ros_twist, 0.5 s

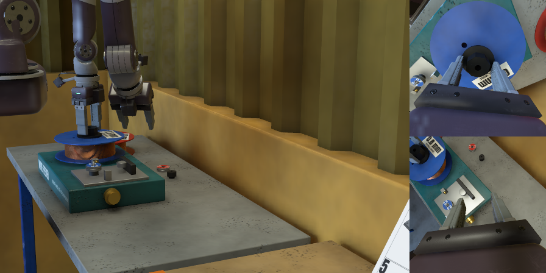R 387 30 217, 34 55 -77, 85 -52 0, 54. L 340 334 148, 1 0 -100, 73 68 1, 59. Base. Camera -93 -1454 527, 40 89 -22, 91 -41 0

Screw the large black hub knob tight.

right_twist: {linear: {x: 0.000, y: 0.000, z: 0.000}, angular: {x: 0.00, y: 0.00, z: 0.00}}
right_gripper: {position: 0.054}
left_twist: {linear: {x: 0.000, y: 0.001, z: 0.000}, angular: {x: -0.01, y: 0.00, z: 1.96}}
left_gripper: {position: 0.059}
cmd_vel: {linear: {x: 0.000, y: 0.000}, angular: {z: 0.000}}
